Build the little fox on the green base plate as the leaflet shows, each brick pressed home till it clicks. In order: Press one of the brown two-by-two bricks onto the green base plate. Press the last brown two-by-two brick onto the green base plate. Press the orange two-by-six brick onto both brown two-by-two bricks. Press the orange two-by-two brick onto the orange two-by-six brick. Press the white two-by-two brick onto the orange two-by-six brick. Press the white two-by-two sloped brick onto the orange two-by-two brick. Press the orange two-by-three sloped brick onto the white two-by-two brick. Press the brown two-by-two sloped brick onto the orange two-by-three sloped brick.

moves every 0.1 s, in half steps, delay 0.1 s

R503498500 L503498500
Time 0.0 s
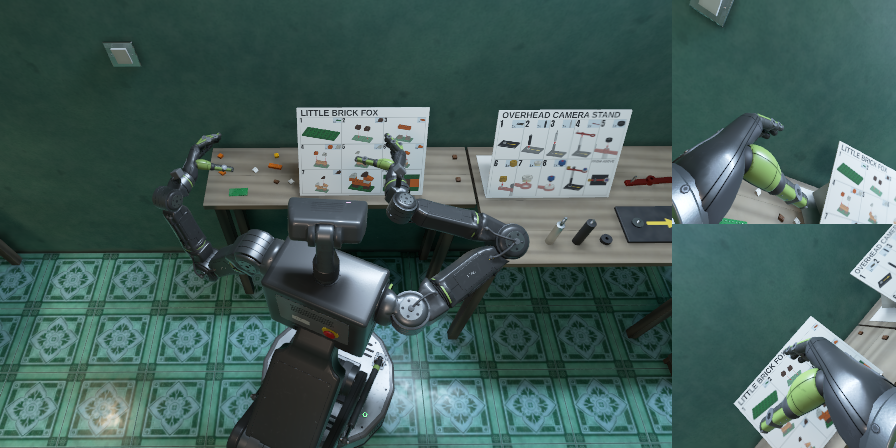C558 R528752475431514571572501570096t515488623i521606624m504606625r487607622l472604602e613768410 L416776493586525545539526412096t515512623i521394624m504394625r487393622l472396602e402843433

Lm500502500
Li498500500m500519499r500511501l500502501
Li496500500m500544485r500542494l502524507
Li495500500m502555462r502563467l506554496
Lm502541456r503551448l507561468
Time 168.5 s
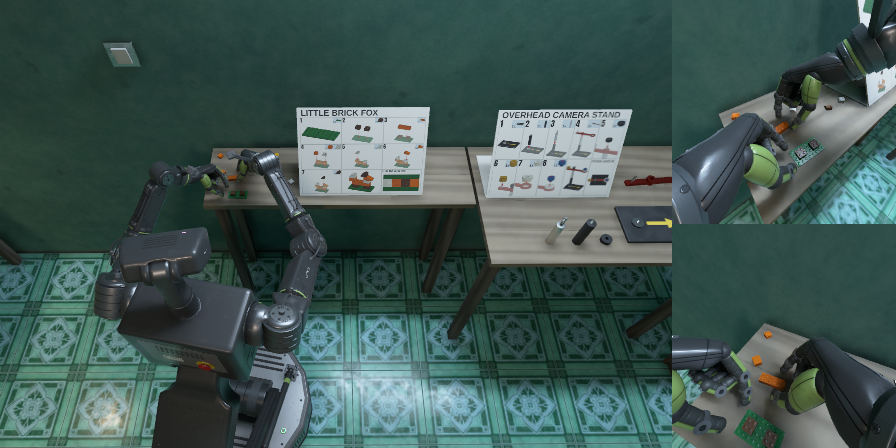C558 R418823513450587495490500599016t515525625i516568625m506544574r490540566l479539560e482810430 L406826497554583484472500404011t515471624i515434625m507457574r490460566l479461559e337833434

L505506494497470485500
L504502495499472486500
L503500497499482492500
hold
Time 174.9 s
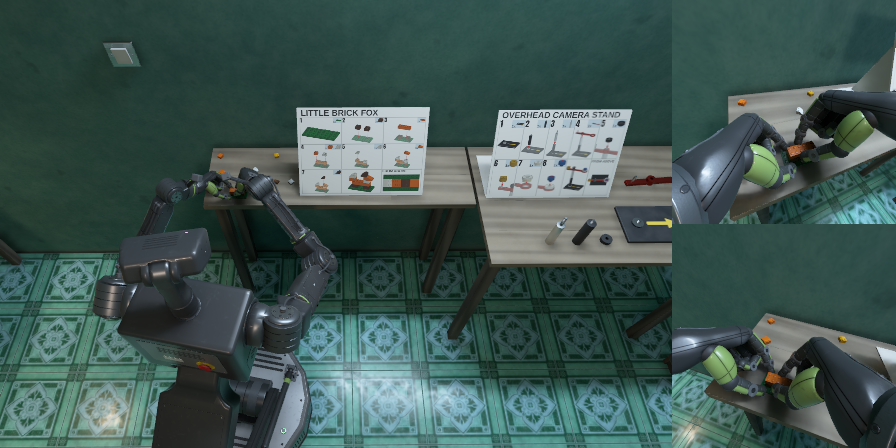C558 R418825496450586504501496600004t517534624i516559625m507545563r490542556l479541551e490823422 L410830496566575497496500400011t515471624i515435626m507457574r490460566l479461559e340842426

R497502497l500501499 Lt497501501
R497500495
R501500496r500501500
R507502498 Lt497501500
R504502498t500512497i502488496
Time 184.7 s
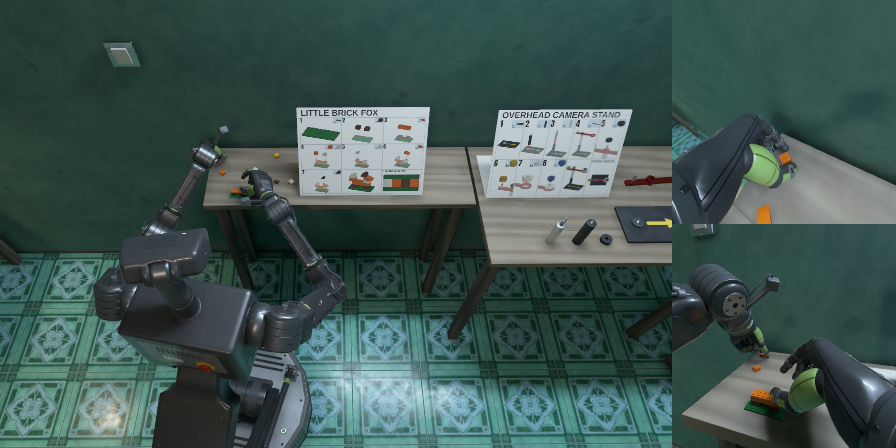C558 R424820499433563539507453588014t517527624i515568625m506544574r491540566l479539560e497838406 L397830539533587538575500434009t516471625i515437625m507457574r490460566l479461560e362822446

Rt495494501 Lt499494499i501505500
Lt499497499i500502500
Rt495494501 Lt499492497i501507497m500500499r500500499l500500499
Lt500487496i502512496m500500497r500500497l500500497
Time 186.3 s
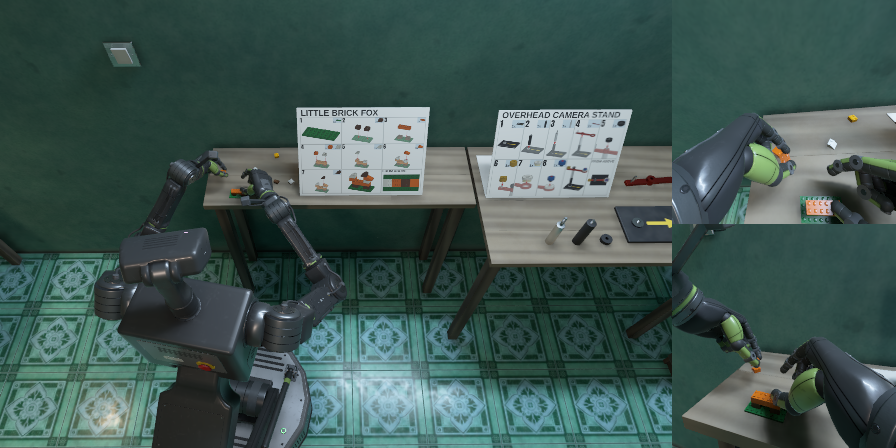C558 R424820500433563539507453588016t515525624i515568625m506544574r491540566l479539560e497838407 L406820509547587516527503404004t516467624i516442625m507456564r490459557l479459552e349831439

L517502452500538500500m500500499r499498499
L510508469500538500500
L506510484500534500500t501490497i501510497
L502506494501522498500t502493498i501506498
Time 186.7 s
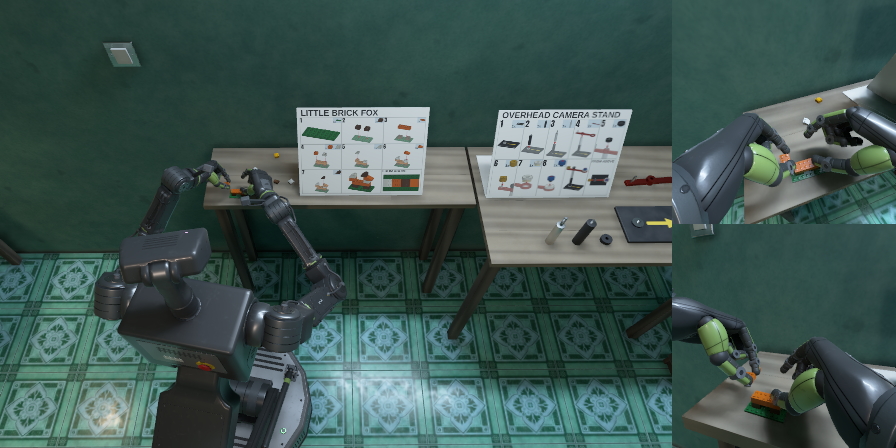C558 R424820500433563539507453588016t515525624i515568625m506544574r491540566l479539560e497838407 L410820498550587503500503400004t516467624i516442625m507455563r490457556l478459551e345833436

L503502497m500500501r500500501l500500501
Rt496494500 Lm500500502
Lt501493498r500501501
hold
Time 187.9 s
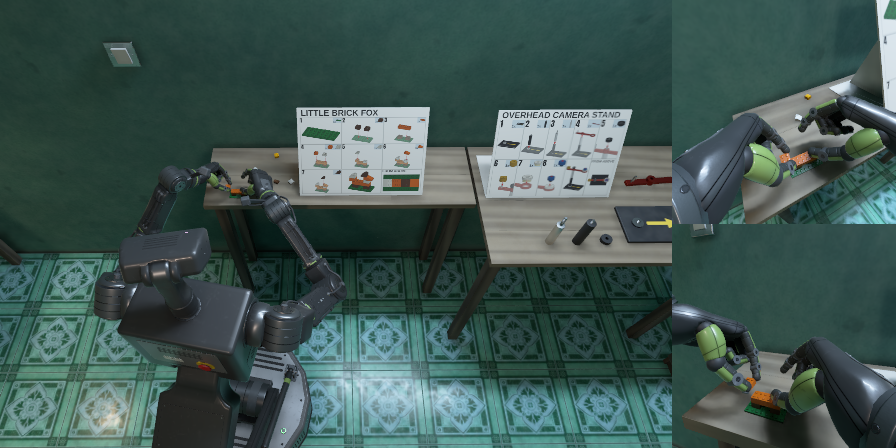C558 R424820500433563539507453588016t515525625i515568625m506544574r491540566l479539560e497838407 L410822497550586498490504401004t517467624i516441625m507455565r490458557l478459552e343834436

L515508494500502503500
R501502498t497495500 L515512494
L508506496
R501504498 L503502497
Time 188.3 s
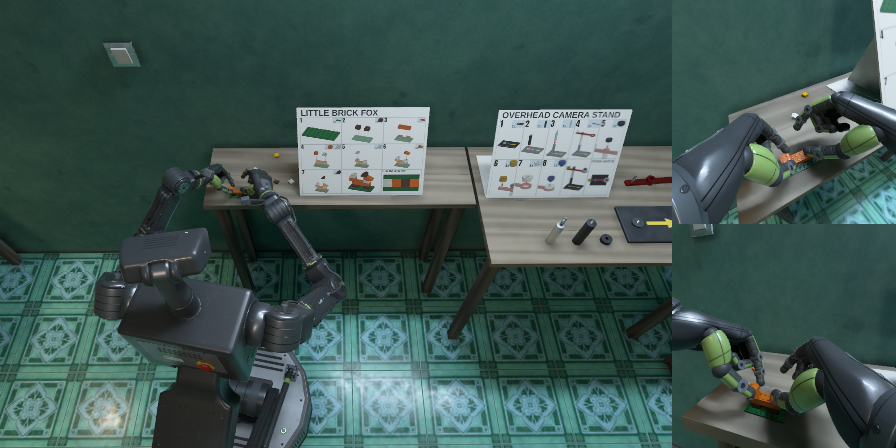C558 R424820500433563539507453588016t515525624i515568625m506544574r491540566l479539560e497838407 L412824497549587498489504401004t517467624i516441625m507455565r490458557l478459552e344835435

L501500498
R501502498 L501502498
hold
Rt497496501
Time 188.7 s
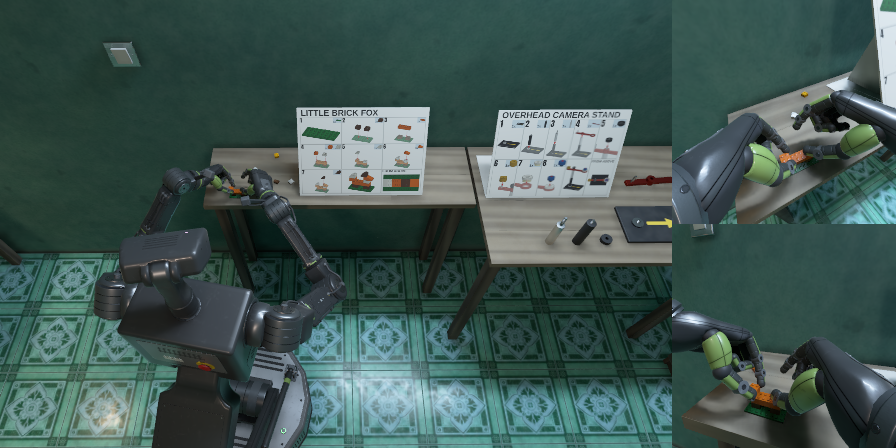C558 R424820500433563539507453588016t515525624i515568625m506544574r491540566l479539560e497838407 L413824497549587498489504401004t517467624i516441625m507455565r490458557l478459552e344835435

R501504498 Li501509497
Lt499491498i501511497m500500499r500499500
R501502498 Lt500490497i502512496r500499499l501500499
Lt500488497i502513496
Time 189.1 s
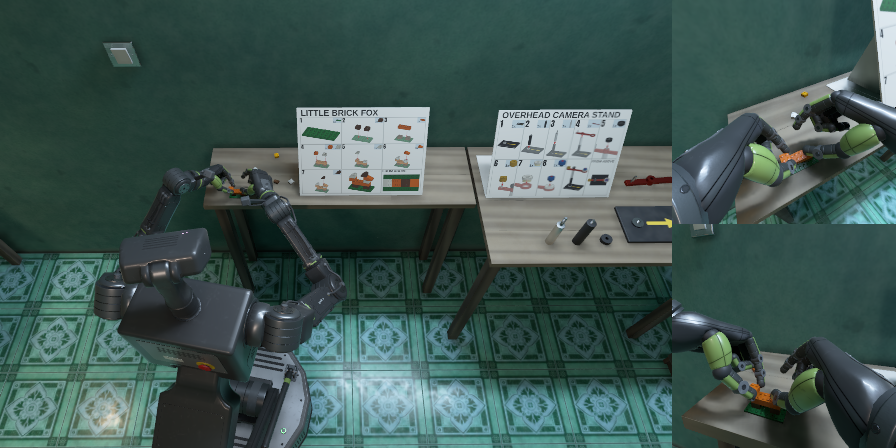C558 R424820500433563539507453588016t515525625i515568625m506544574r491540566l479539560e497838407 L413824497549587498489504401004t517467624i516441625m507455564r490458557l478459552e344835435

R501504498 L498500496t500486496i502515494m500500499
L495500493
L498502493t500487496
R500502500t497496500 L505500497
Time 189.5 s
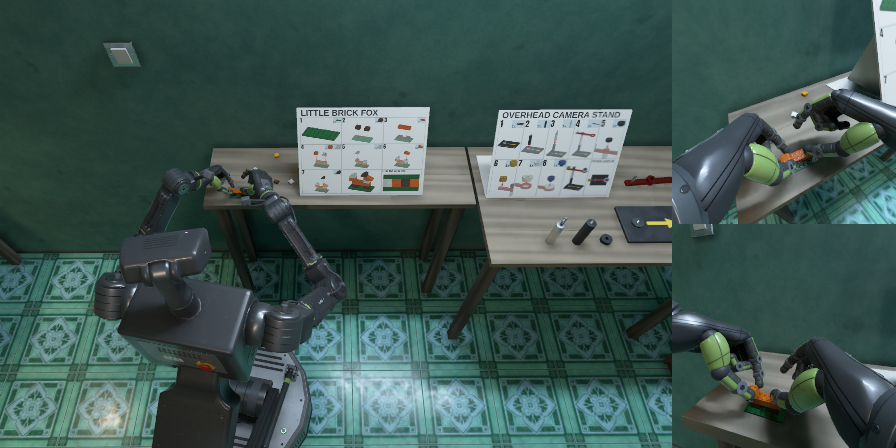C558 R424820500433563539507453588016t515525625i515568625m506544574r491540566l479539560e497838407 L412824496549587498489504401004t517467624i516441625m507455563r490457556l478459551e344835435

Lt500490497i502510497
L498498499t499494498i501507498
L496500499m500500501l500500501
Rt497497500 L503500500r500500501
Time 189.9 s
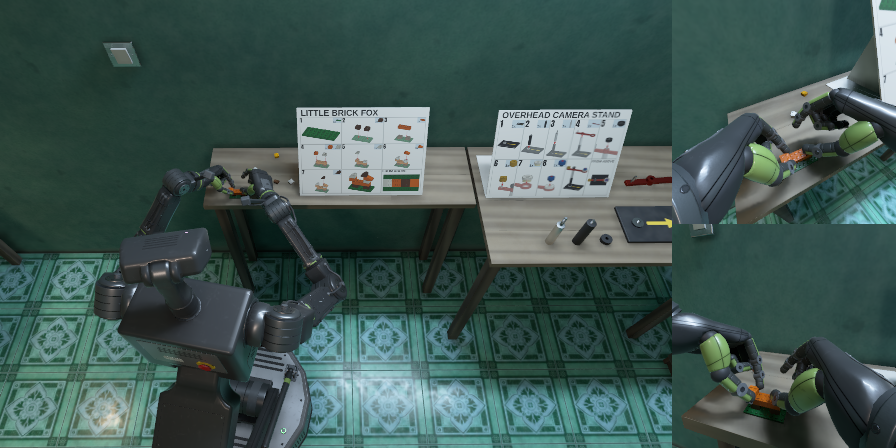C558 R424820500433563539507454588017t515524625i515568625m506544574r491540566l479539560e497838407 L412824496549587498489504401005t517468624i516441625m507455563r490457556l478459551e344835435

L503502500t499492498
Rt497498500 L497502500t500493498
R501504498t497498500 Lt500491498i501508498
L503500500t500490497i502509497r500500499
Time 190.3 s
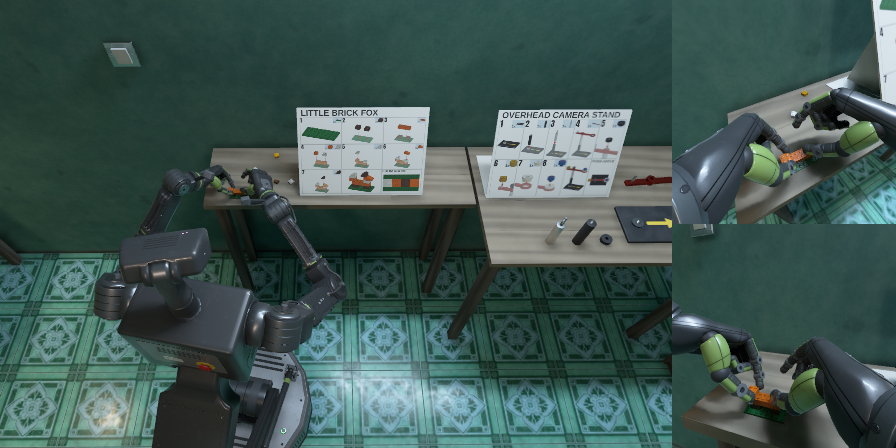C558 R424820500433563539507453588017t515524624i515568625m506544574r491540566l479539560e497838407 L412825496549587498489504401005t517468624i516442625m507455564r490457557l478459552e344835435

Lt499488497i502511497m500500499l500500499
Rt496498500 L497502500t500486496i502512496
Lt500485495i502513495
L503500500t500484495i502513495
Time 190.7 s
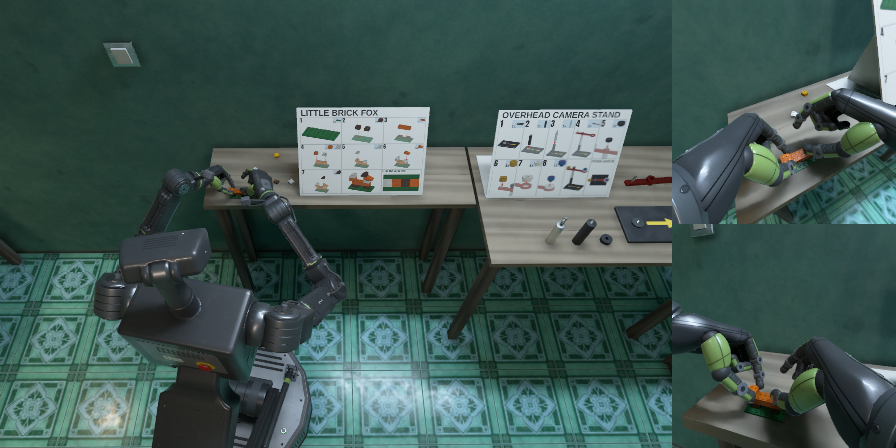C558 R424820500433563539507453588016t515525624i515568625m506544574r491540566l479539560e497838407 L412825496549587498489504401004t517468625i516442625m507455563r490457556l478459551e344835435

L507500501
Lr500499499
hold
hold
R500494500t500501500i500497499 Lt500492498i501507498
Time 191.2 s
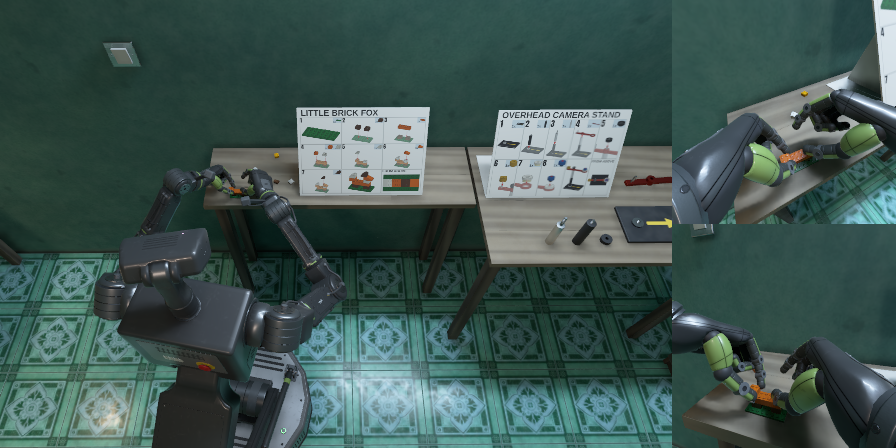C558 R424820500433563539507453588015t514526624i515568625m506544574r491540566l479539560e497838407 L413825497549587498489504401004t517468624i516442625m507455563r490457556l478459551e345835435

R501486498t501506499i501492498m500500498r499500499l500500499 L503498497t500501500i500501500r500501500
R504476498m500500497r499500498l500501498 Lt500502500i500498500
R511472496500500500500t501506499r500500497 Lt500504500i500496500
R530474491493500499500t501505499i500496499m500500498l500501498 L501496498t499507500i499491500m500500502r500501502l500500501
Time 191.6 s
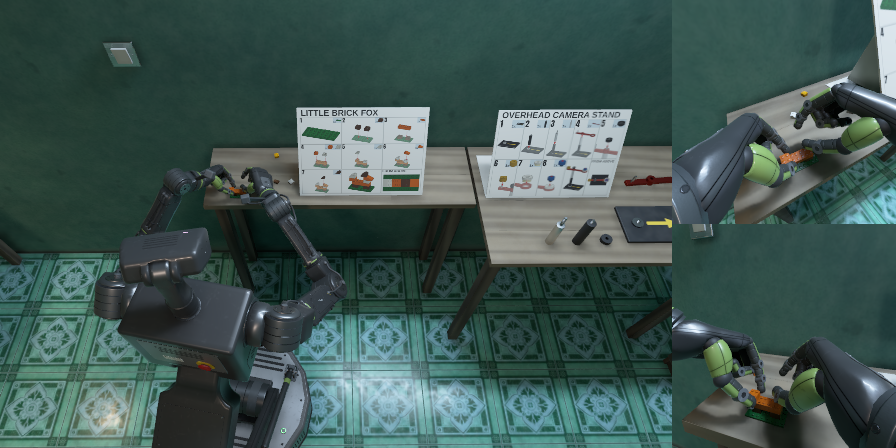C558 R424817500433564539507454588007t515531623i516562624m506543572r490540564l479539558e497837408 L413825497549587498489504401007t517470625i516441625m507455563r490457556l478459551e345835435

R552478484484500500500t500500501i499501501m500500503r500500502l500499502 L501490498t499506500i499491500m500503504r500501504l501503503
R573490472479498501500t501509498i501492498m500500501r500500501l501500500 L501480498t499503500i499494500m499501507l501502505
R586504462477498499500t500500501i500501501m500500503r500500502l501499502 L504472498500498500500t499500500m499500506r500501506l501501503
R594510459477500499500t500494501i499506501r500500501 L523470501500488497500m499499506l500500502
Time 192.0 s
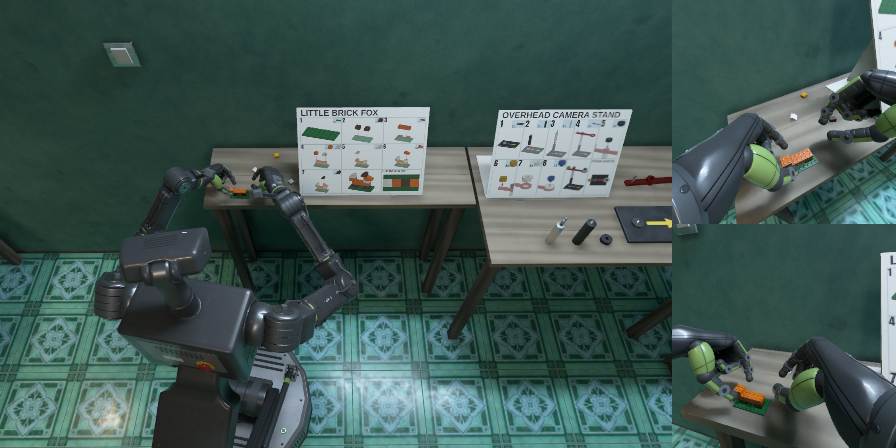C558 R437815495433568530506465593000t516536623i516557623m506543573r490540565l479539558e505832407 L413822497549587498489504401017t516476625i515432625m506457568r490459560l478461555e345834436

R593512457477498499500l500500501 L547476506498478496500m500500505r500501505l500500502
R589514459477498499500i499505501r500500501 L576488511498472496500m500500502r500500502
R579514464480498499500 L594498515499470494500m500500502r500500502l501500502e571484520
R564512470480498499500 L602504515499470494500e558468524
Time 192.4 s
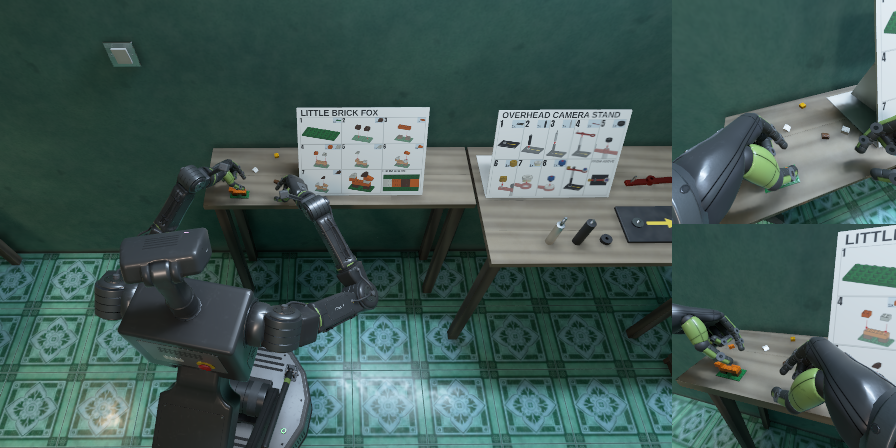C558 R456818486434573518506480598011t515528624i515565625m506543574r490540566l479539559e520828398 L425819499551586505506502400016t515475625i515431625m506457573r490460565l478461557e355832440

R549510476478498498500 L599506515499470494500l500500502e550454531
R530510483477498499500 L594506515499470494500l500500502e558456524
R513514490478498498500 L584508515499470494500e572470510
L574508512501470493500e577480499
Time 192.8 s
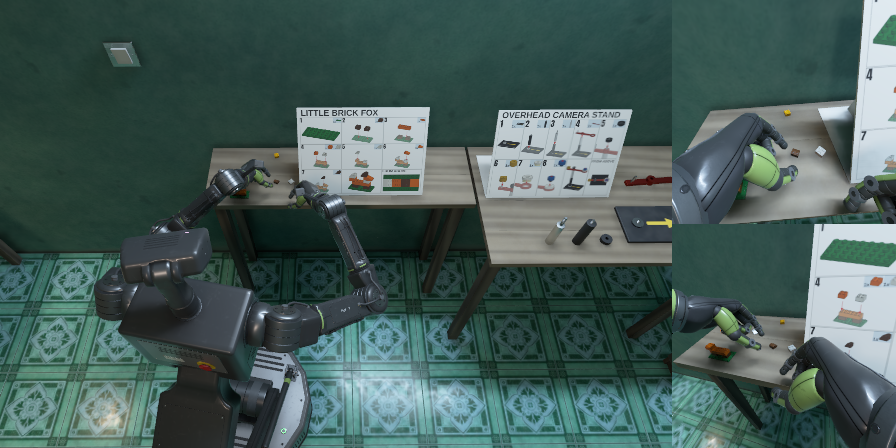C558 R465822481434575504504498600012t515528624i515565625m506543574r490540566l479539559e526823394 L449821504552583517530501405016t515475625i515431625m506457574r490460566l479461560e371822445

R498500499496500499500 L558512509501470493500e562482497
R497498497 L537514505502470494500e541480500
L520512504502472494500e526482503
L507508501501482496500e514490502
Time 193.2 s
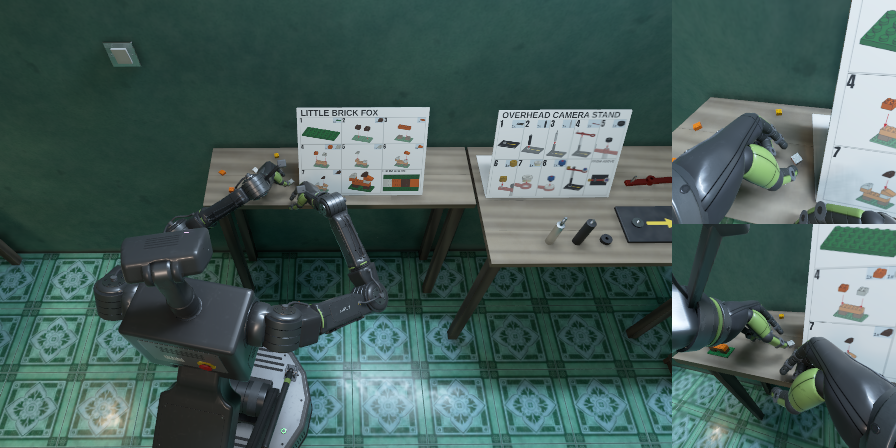C558 R466822481434575503504500600012t515528624i515565625m506543574r490540566l479539559e526823394 L458824506551581528548501412016t515475625i515431625m506457574r490460566l479461560e380819445

hold
hold
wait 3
R497498500
L496498499
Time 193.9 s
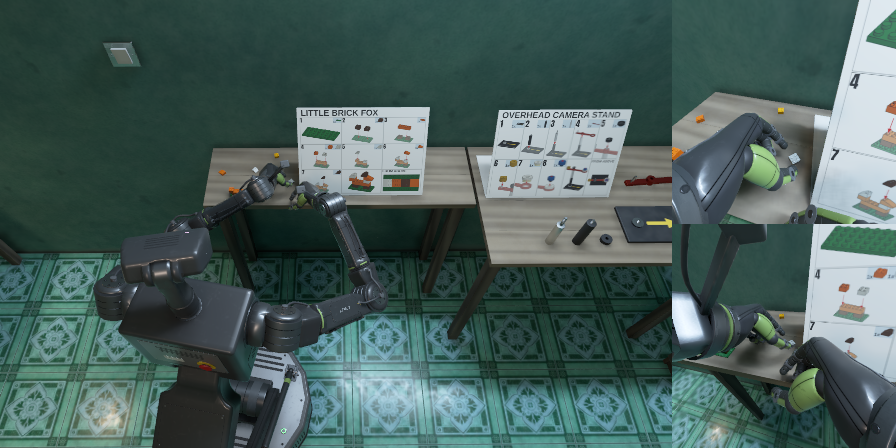C558 R465822481434575503504500600012t515528624i515565625m506543574r490540566l479539559e526823394 L459824506550581531552500415016t515475625i515431625m506457574r490460566l479461560e382818445

hold
hold
hold
L500502503
L506512508499496502500
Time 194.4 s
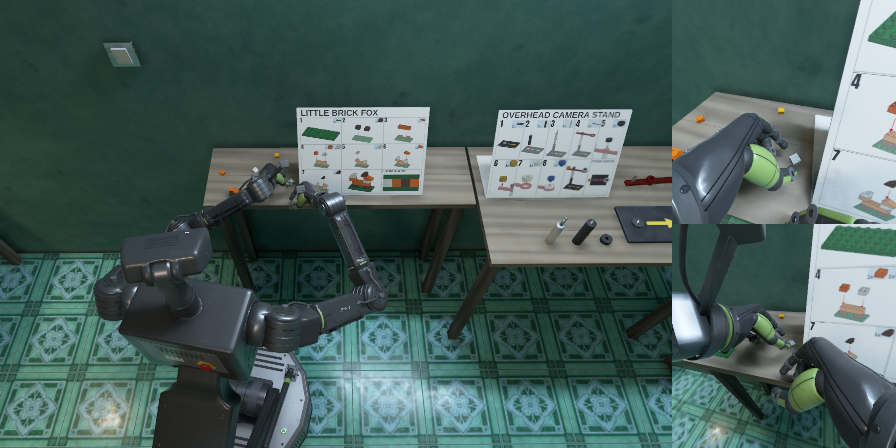C558 R465822481434575503504500600012t515528624i515565625m506543574r490540566l479539559e526823395 L458825506550581531552500415016t515475625i515431625m506457574r490460566l479461560e382818445

L511520509
L514522509500498500500
L511518506
L503510503
